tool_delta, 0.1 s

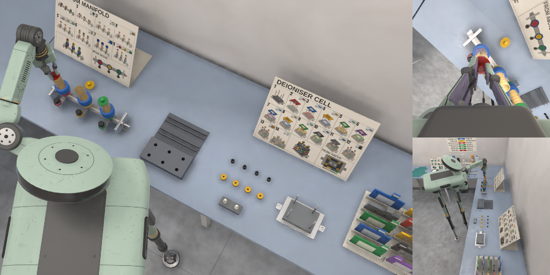R -642 1556 961, 0 100 0, 93 0 38, 14. Base. Camera 1771, -2 92 40, 100 2 0

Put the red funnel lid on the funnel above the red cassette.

R500500503500500500486
